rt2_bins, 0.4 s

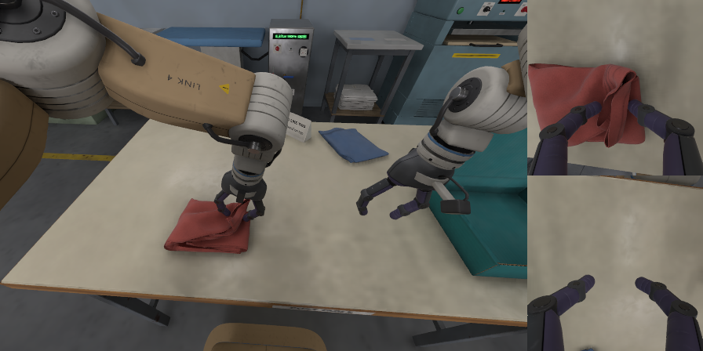R 358 -221 116, 0 14 -99, 0 99 14, 50, tips 0 -33 146, 0 33 147. L 383 84 42, 2 22 -97, -10 -97 -22, 32, tips 0 24 146, 0 -24 146. Base. Camera 115 3 455, 70 4 -71, 6 -100 0

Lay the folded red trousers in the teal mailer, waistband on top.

0 128 128 128 128 128 128 155 128 128 128 128 128 128 127 117 128 116 129 128 221 128 122 126 128 136 125 128 128 128
